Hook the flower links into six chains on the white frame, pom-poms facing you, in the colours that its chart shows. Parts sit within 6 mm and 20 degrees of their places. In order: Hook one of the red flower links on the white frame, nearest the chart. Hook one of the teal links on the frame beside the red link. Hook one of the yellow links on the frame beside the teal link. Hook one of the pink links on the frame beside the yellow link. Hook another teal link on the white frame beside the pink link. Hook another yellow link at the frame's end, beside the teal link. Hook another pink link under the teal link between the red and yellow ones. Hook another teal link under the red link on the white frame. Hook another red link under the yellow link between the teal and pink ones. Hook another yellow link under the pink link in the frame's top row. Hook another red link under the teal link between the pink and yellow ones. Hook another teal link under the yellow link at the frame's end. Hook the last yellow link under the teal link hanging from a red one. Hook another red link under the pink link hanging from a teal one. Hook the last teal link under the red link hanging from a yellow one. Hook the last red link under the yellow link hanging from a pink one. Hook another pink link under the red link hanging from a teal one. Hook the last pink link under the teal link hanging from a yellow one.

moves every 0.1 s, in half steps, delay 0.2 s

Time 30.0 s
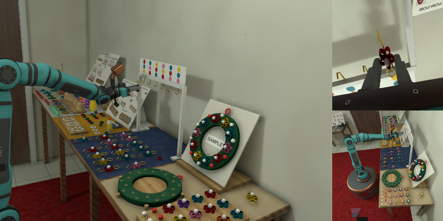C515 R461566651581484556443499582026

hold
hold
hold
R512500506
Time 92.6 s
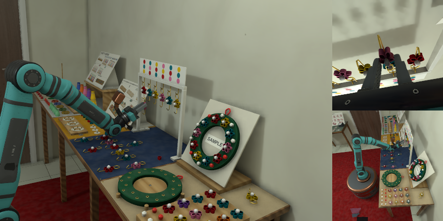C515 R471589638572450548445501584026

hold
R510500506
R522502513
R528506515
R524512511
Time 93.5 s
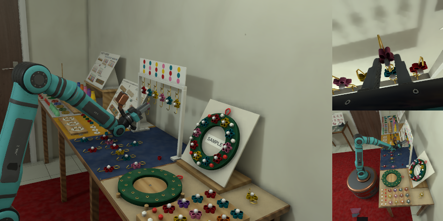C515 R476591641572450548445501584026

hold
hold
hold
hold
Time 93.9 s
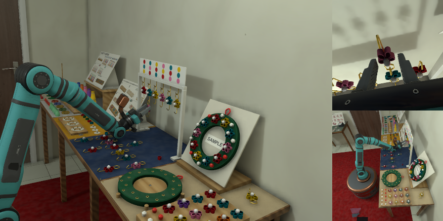C515 R476593641572450548445501584056

hold
R488500490498498504500
R479502483494496508500
R469504473487490516500
R469510471481488523500
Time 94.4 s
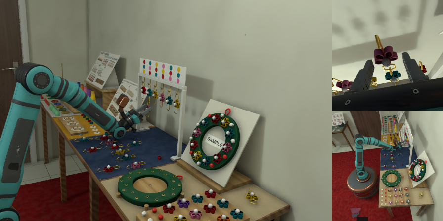C515 R475593641572451549445501583056

R469514467479486529500
R471520465477486533500
R475526463475488533500
R479528461475490533500
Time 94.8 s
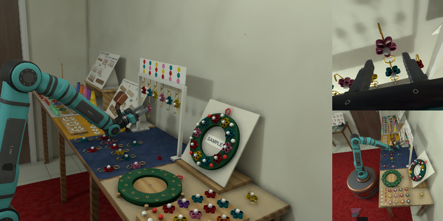C515 R470595635574468559438502579056

R483532461473492535500
R483534461473492535500
R483536459473494535500
R483538457473494533500
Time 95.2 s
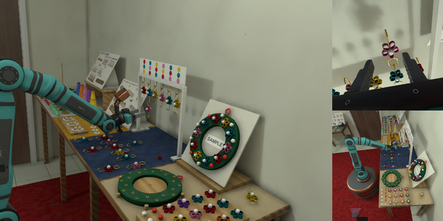C515 R466601629574495567433501574056

R485538458473496533500
R487540460473498533500
R487540462473500533500
R487540462471500533500
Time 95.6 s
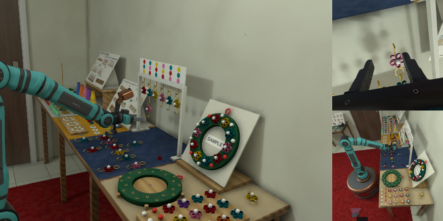C515 R463608621570522568431499572056

R487540464471500533500
R489540466471500533500
R491542468471502533500
R495542470471502531500
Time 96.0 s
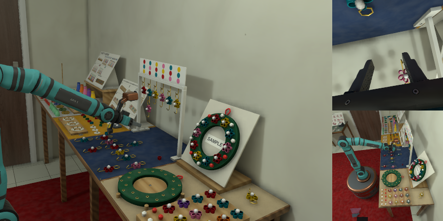C515 R461615615562548562431498572056

R495542476471504531500
R497540480469504531500
R498542486469504529500
R500540490471502527500
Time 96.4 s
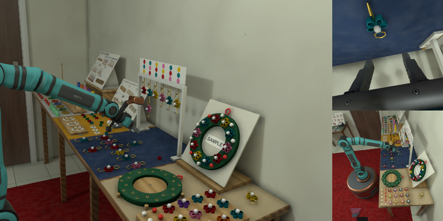C515 R460623610551570549432497574056

R502536496477502521500
R502530498485502516500
R502518500
R500510498498500502500
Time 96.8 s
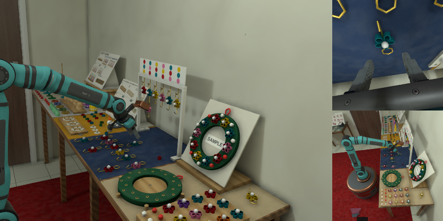C515 R461630608539585535434500575056

hold
hold
R498500500500500500500
R498502500
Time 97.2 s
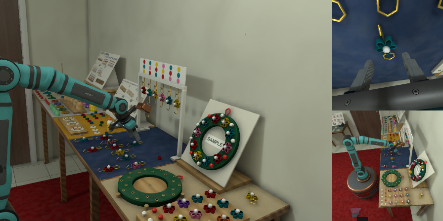C515 R461632608538586533434500575056

R502518502
R506534506
R508542508
R506540506
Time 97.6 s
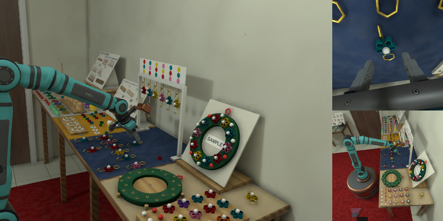C515 R461635609538587533434500575056

R504528502
R502518500
R500506500
hold
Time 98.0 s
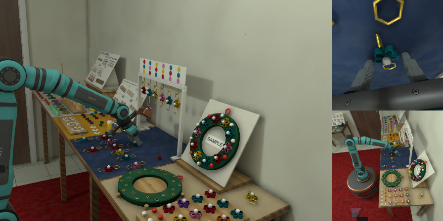C515 R462641610538587533434500575056

hold
R500500498500500500466
hold
hold
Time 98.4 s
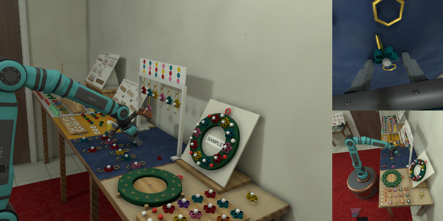C515 R463641610538587533434500575043

R498500500
hold
hold
hold
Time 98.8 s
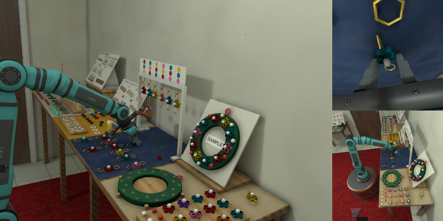C515 R462641610537587533434500575031

hold
hold
hold
hold
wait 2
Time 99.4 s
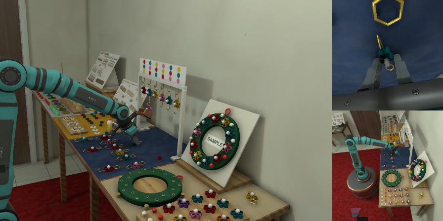C515 R462641610537587533434500575026

hold
R496490498504500496500
R496476496508500492500
R496458496517498485500
R500448500525498477500
R504442506529498473500
R508440512531498471500
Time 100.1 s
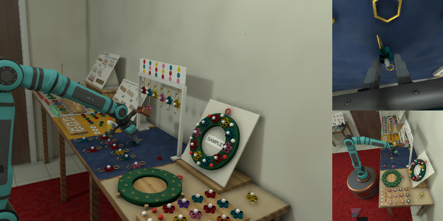C515 R462635610543582539433499575026

R511442518529498469500
R511442522529498467500
R509444530529498467500
R505444534531498467500
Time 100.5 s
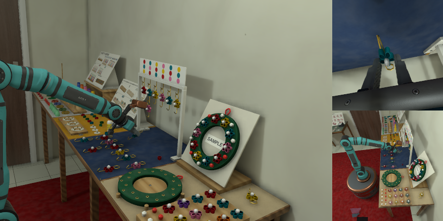C515 R464624613556563554432498573026

R499444540529498467500
R495446544529498467500
R488446550529500467500
R484450554529500467500
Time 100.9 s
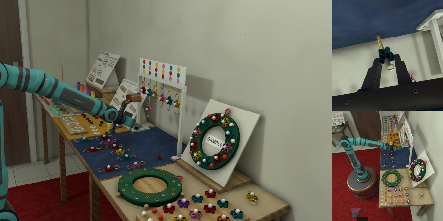C515 R465614619566539564431498572026

R478450553527500467500
R476452555527500465500
R476454557527502465500
R476458557529504465500
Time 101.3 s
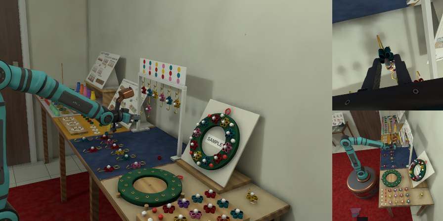C515 R462604629572513569431500572026

R478458557529504467500
R482462553527508467500
R490466550527510467500
R498472548525514467500
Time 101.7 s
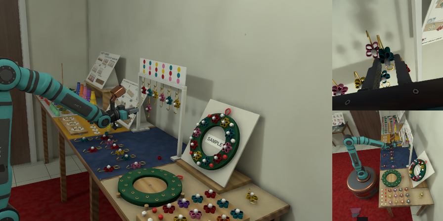C515 R458595640573485567433501574026

R509476542525516469500
R515482538523516473500
R521488529519514479500
R521496521513510484500
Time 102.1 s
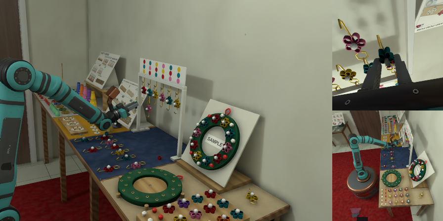C515 R458590648573460555440502580026

R514498510506506492500
hold
hold
R500502498
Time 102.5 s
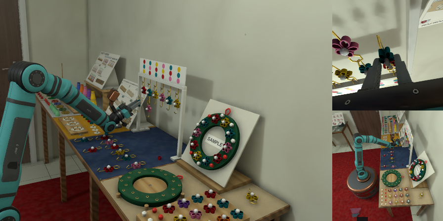C515 R461589652572450548445501584026

hold
hold
hold
R512498502
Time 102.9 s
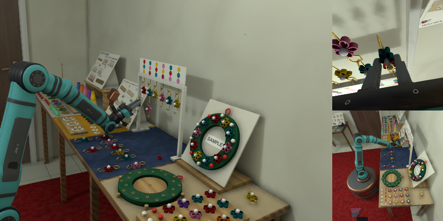C515 R461589652572450548445500584026

R524500509
R528504513
R522510511
R514514506
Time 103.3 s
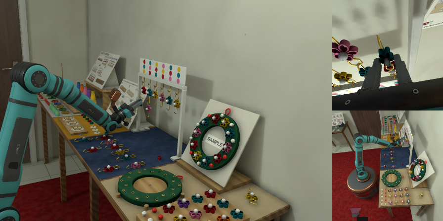C515 R465589654572450548445501584026

R510520502
R506520500
R502514498502500500530
hold
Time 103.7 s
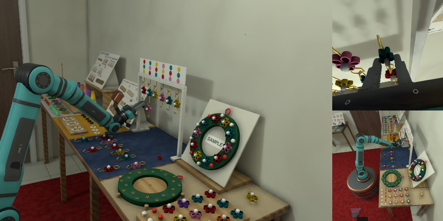C515 R467592656572450548445501584026

hold
hold
hold
hold
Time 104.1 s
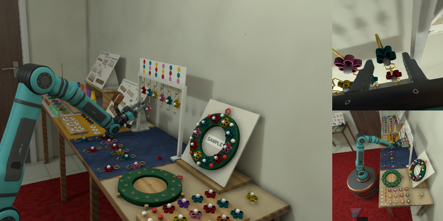C515 R467593655572450547445500584056

R486502488496498502500
R473502479492494508500
R459502467487488518500
R453506460483484525500
R450510452479482531500
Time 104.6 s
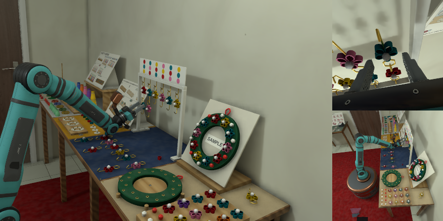C515 R463594653573456552442501582056

R448514448475480533500
R448518442475480535500
R446520438473482535500
R444522434473484535500
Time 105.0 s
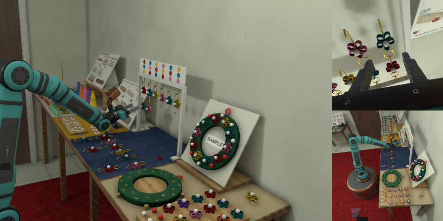C515 R453596644572479566433500574056

R442524430473486535500
R442528426473488535500
R442528424473490535500
R442528422471490535500
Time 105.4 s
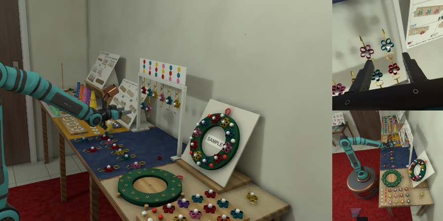C515 R443600631567507574426496568056

R443530420471492535500
R445532420469494535500
R444534422469496535500
R446534424469496535500
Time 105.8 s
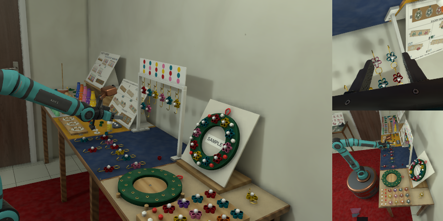C515 R433606616559535573424492565056

R450534426467498533500
R454534428467500533500
R456534433465502533500
R458536439465502533500
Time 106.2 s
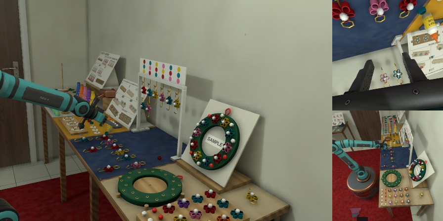C515 R423612603547560564425489565056

R460534445465502531500
R466534449465502531500
R468534453465502529500
R473534459465502529500
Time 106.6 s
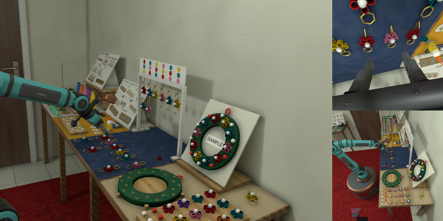C515 R416618592534581548428489569056

R475534465463502529500
R479534471463504529500
R483536475463504527500
R487536480463504527500
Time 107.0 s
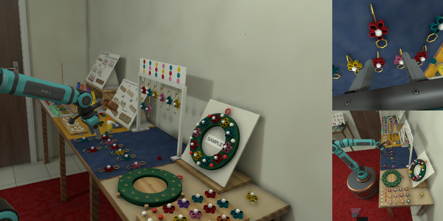C515 R411624585518595527431493572056

R489538484463502525500
R492534490471502519500
R496530494480500513500
R498518498
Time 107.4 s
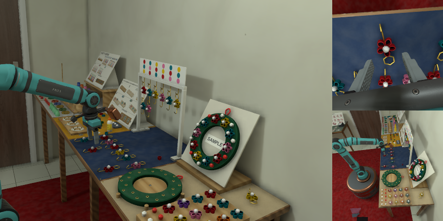C515 R409631581503600505433499574056

R498508500496500504500
R498502500
hold
hold
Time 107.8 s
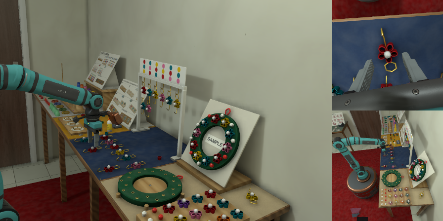C515 R409633581500600500433500574056

hold
R500518500
R500536500500502500500
R500546500
R500540500
R498528498
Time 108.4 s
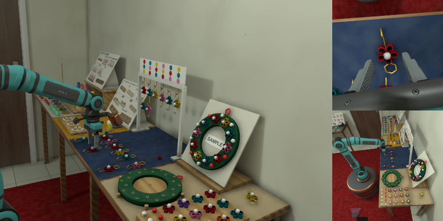C515 R409637581500600500434500575056

R498518498
hold
hold
hold
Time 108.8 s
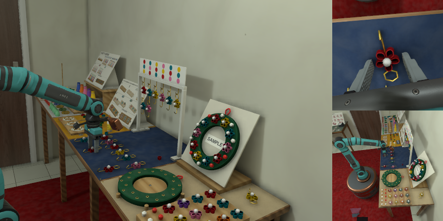C515 R409642581500600500434500575056

R500502500500500498466
hold
hold
hold
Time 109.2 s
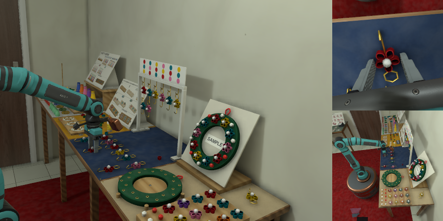C515 R409642582500600500434500575042

hold
hold
hold
hold
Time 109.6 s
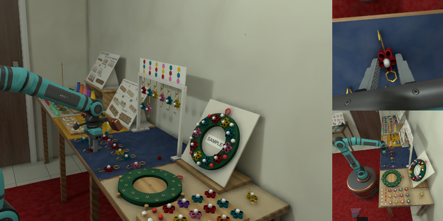C515 R409642582501600500434500575029

hold
hold
R500488498504500498500
R502474500510500494500
R506456502520500487500
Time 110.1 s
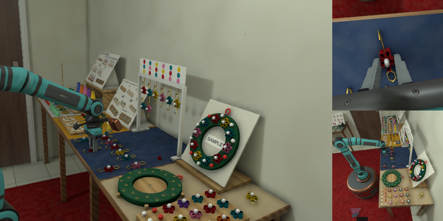C515 R409642582501600500434500575026

R512448506529498481500
R520444511535498477500
R526446513537500475500
R533448517537502473500
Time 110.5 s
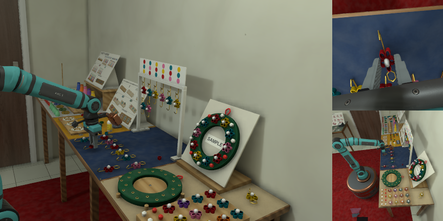C515 R411634583509599514433496574026

R539448521535502471500
R547448528535500471500
R553448530535502471500
R561448532535502469500
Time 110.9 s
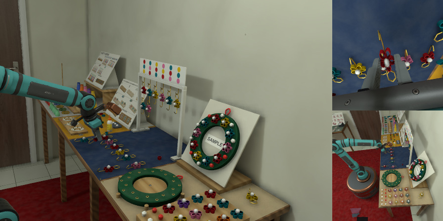C515 R417624586525590535432490573026

R567448536533504469500
R575448540531504467500
R581450545529506467500
R585450547529506465500
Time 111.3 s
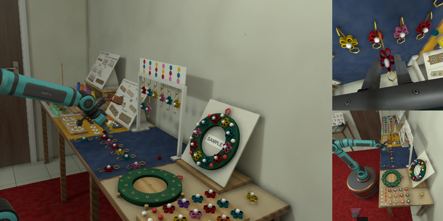C515 R431613594543572554431487571026

R588450549529508465500
R592452549527510463500
R592454551525510463500
R592456551523512463500
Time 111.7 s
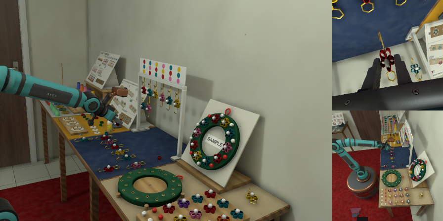C515 R445604602557553563432489572026

R594458551523512463500
R594462551523514463500
R590468551521516463500
R585474547519518463500
